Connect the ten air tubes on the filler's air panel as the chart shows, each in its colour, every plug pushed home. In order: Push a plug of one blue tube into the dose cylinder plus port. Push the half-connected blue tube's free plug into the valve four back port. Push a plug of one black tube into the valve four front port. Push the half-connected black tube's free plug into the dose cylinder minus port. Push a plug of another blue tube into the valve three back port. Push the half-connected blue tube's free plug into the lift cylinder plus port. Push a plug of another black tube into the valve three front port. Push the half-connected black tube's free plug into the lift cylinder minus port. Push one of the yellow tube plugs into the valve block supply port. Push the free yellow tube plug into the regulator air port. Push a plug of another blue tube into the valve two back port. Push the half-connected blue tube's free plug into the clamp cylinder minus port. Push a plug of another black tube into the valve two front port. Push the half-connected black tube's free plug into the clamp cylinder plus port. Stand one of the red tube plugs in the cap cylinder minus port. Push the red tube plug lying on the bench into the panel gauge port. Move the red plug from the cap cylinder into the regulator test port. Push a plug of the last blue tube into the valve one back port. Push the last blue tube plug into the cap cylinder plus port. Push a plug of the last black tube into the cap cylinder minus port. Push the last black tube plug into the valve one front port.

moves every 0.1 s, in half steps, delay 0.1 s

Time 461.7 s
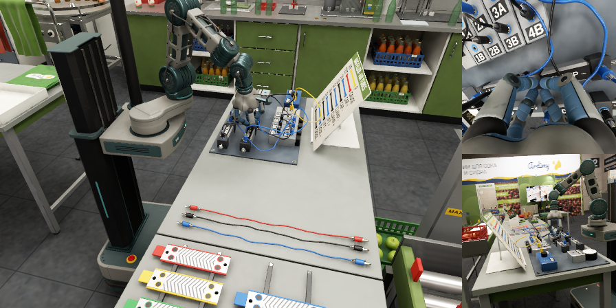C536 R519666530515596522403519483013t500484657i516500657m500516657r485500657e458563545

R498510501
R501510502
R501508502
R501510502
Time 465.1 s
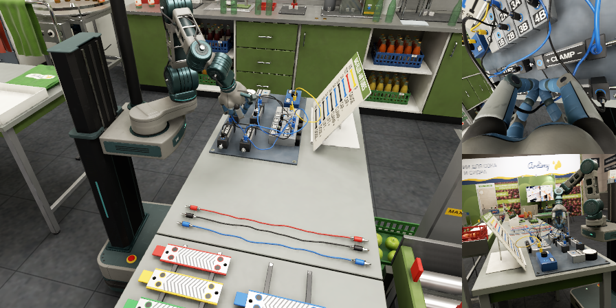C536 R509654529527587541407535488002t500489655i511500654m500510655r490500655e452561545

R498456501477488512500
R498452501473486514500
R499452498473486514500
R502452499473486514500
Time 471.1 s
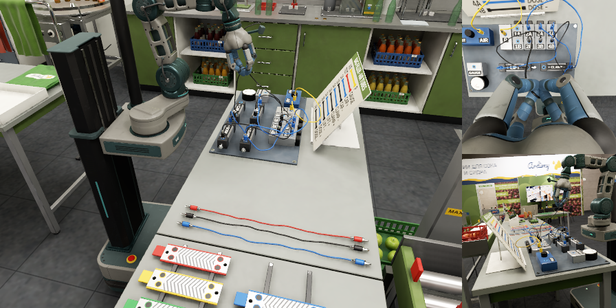C536 R515617544526596493416519449002t500489656i511500655m500510655r490500656e427562561

R531520559505508506500
R528530553506510508500
R523540542507510510500
R516554526506510513500
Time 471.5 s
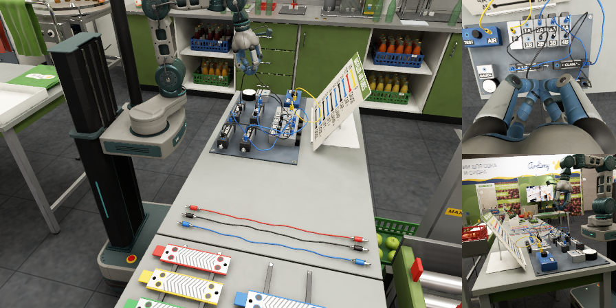C536 R520624555519598496411515456002t500489656i511500655m500510655r490500656e436561560

R509564511507510515500
R500566504507508516500
R490564502507506515500
R474556505504504514500
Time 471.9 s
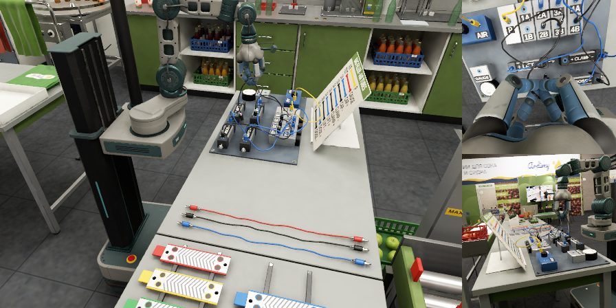C536 R520638557507600499407506463002t500489656i511500655m500510655r490500656e444561559

R461544511503504512500
R461532511504504509500
R468522508503502507500
R484512503
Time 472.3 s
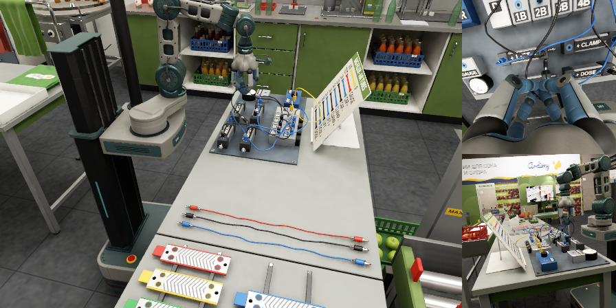C536 R512646559500600501406500465002t500489656i511500655m500510655r490500656e443561559

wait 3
Rm500489494
Rt500503498i495500497m500494496r506500496
Rt500494501i505500501m500505500r495500500
Rt500486502i514500503m500514502r486500502
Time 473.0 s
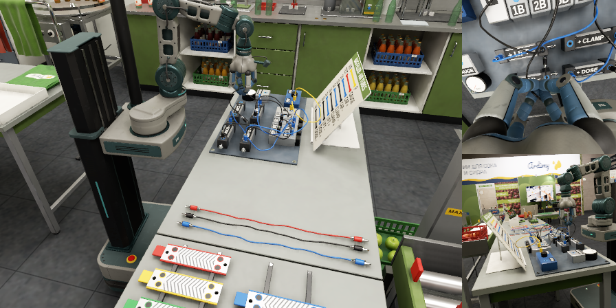C536 R512646559499600501406500465004t500488656i512500655m500511655r489500655e443561559

Rt500486502i515500503m500515502r485500502
hold
hold
Ri502500500
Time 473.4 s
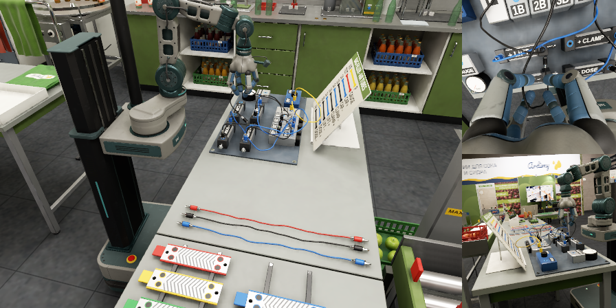C536 R512646559499600501406500465033t500474658i526500658m500526657r474500658e443561559

Rt500499500
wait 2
R494480501492500493500
R487456499485500487500
R478438501477500484500
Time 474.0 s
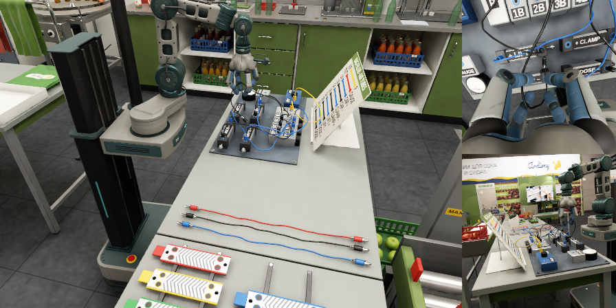C536 R511642559504600496406503465034t500474658i526500658m500526657r474500658e438561560

R476430495474502481500
R471430493471504480500
R465436490471506484500
R466450487474506490500
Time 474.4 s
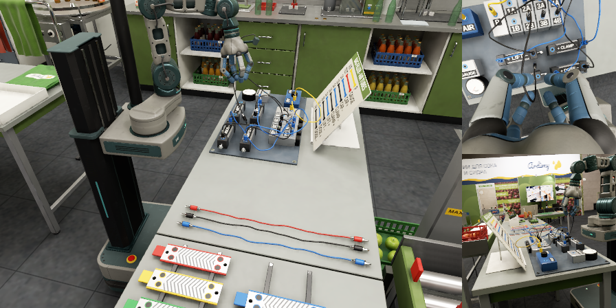C536 R505627557518596477406509466034t500474658i526500658m500526657r474500658e426561562

R472466486478504495500
R482484490487504499500
R494496496494502501500
hold
